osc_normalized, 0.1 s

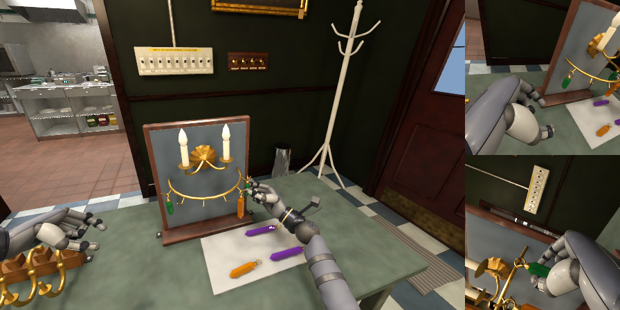R 677 -110 195, 10 92 37, 99 -11 0, 9, tips 16 29 125, 15 61 125, 6 44 64, -10 43 57, -22 41 52. L 470 262 242, 13 -75 -64, -98 -17 0, 20, tips 15 -22 125, 15 -72 125, 6 -44 74, -10 -40 66, -21 -39 60. Base. Camera 141 -8 592, 89 -8 -45, -9 -100 0

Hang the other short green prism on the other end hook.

[0.001, 0.011, -0.013, 0.000, 0.000, 0.000, 1.00, 0.000, 0.000, 0.000, 0.000, 0.000, 0.000, 0.000, 0.000, 0.000, 0.000, 0.000, 0.000, 0.000, 0.000, 0.000, 0.000, 0.000, 0.000, 0.000, 0.000, 0.000, 0.58, 0.000, 0.000, 0.000, 0.000, 0.000, 0.000, 0.000, 0.000, 0.000, 0.000, 0.000, 0.000, 0.000, 0.000, 0.000, 0.000, 0.000, 0.000]
